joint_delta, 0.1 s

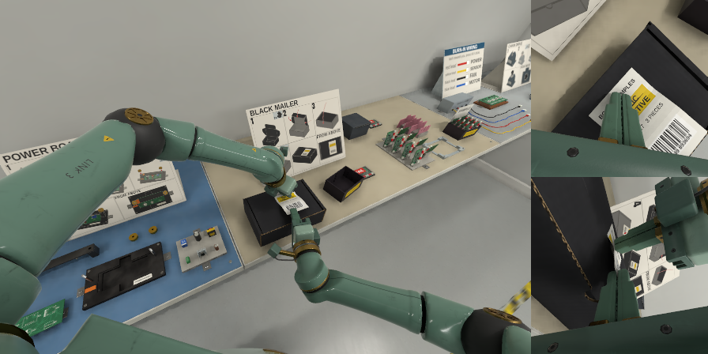R joints 41 19 -92 89 -31 -68 30, 490 16 97, 93 34 -17, 14 10 99, 0. L joints 88 14 -121 74 84 -45 63, 573 63 90, 38 -18 -91, -40 -92 1, 0. Torso joints 445. Base. Camera 113 18 634, 68 16 -72, 23 -97 0

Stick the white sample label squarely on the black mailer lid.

R500500500500500500500499 L495499500494499503497505 B500500500
